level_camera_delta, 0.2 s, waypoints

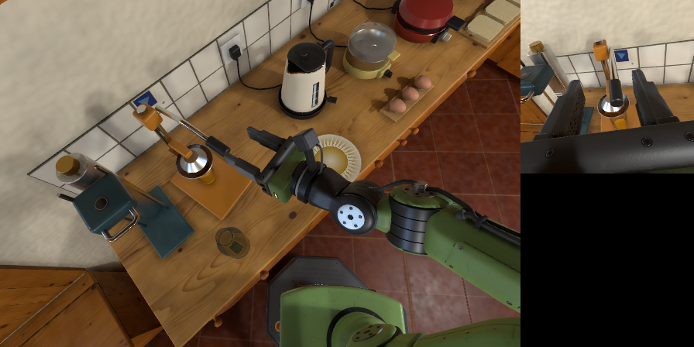R -67 434 219, -80 21 56, 58 5 81, 55. Camera 1741, -8 93 36, 100 8 0

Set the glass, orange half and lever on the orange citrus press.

done
